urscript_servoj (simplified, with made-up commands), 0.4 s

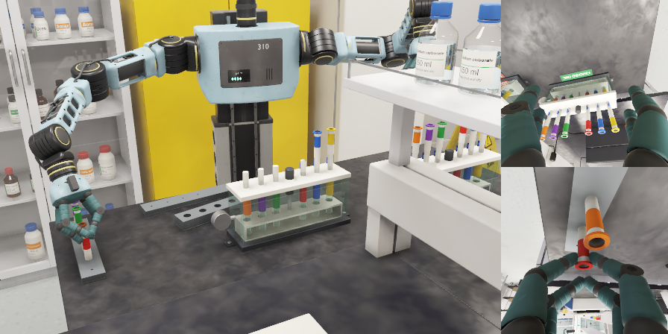R joints 77 63 -91 56 119 -51 -139, 616 -466 86, 49 29 -82, -49 87 2, 10, tips 18 -14 130, 19 12 131, -19 5 128, -19 -6 128. L joints 128 107 -95 121 93 -108 -75, 340 461 293, 26 0 -97, 0 100 0, 112, tips 19 66 131, 19 -66 131, -19 -66 131, -19 66 131. Torso joints 686. Base. Camera 1608 -273 615, -91 16 -38, 18 98 -3
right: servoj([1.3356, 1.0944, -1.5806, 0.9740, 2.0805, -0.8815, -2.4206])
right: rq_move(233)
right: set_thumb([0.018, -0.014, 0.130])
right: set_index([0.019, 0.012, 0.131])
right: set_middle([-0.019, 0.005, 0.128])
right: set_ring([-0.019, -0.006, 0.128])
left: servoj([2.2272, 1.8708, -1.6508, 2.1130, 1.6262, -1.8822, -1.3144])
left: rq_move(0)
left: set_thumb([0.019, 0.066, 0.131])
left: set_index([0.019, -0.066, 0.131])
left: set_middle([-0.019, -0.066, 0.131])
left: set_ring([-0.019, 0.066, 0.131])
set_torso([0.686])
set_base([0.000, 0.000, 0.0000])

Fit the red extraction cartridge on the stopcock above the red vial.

right: servoj([1.4523, 1.1513, -1.5650, 1.0881, 1.9835, -0.9763, -2.2936])
right: rq_move(255)
right: set_thumb([0.018, -0.002, 0.125])
right: set_index([0.019, -0.007, 0.121])
right: set_middle([-0.019, -0.005, 0.123])
right: set_ring([-0.019, 0.004, 0.123])
set_base([0.000, 0.000, 0.0001])
